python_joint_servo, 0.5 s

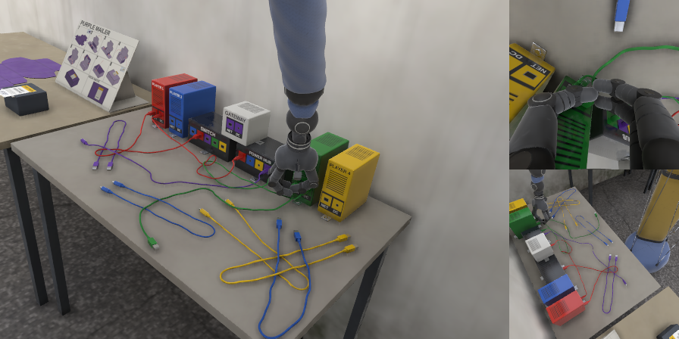R joints 49 90 -97 80 -26 4 2, 465 -948 49, 28 -8 -96, 13 99 -5, 0, tips 0 -6 159, 15 7 162, -15 12 162. Torso joints 918. Base. Camera -518 -732 673, 86 -9 -50, -4 -99 11
arm.servo_j([0.857, 1.579, -1.690, 1.401, -0.458, 0.072, 0.035])
arm.gripper.move(0.000)
arm.move_thumb(0.000, -0.006, 0.159)
arm.move_index(0.015, 0.007, 0.162)
arm.move_middle(-0.015, 0.012, 0.162)
torso.move(0.918)
base.move(0.000, 0.000, 0.000)

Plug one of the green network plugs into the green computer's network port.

arm.servo_j([0.851, 1.589, -1.689, 1.410, -0.441, 0.085, 0.045])
arm.gripper.move(0.020)
arm.move_thumb(0.000, -0.023, 0.160)
arm.move_index(0.015, 0.022, 0.160)
arm.move_middle(-0.015, 0.022, 0.160)
base.move(0.000, 0.000, 0.001)
